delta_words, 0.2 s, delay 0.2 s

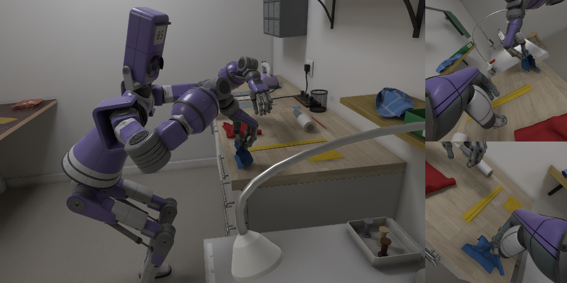R 72 423 921, -11 99 -3, 97 11 23, 0, tips 14 40 125, 22 49 125, 2 46 125, -12 47 122. L 161 385 1142, 7 97 -23, -27 24 93, 42, tips 15 -18 124, 21 -75 125, 4 -75 125, -12 -76 121. Base. Camera 1368, -3 40 91, 100 8 0

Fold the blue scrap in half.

R right 62 down 31 away 4 tipnear 3 tipleft 11t506536482i497479490m503491494r500500500 L right 0 open 1t500500500i500499500 B500500500
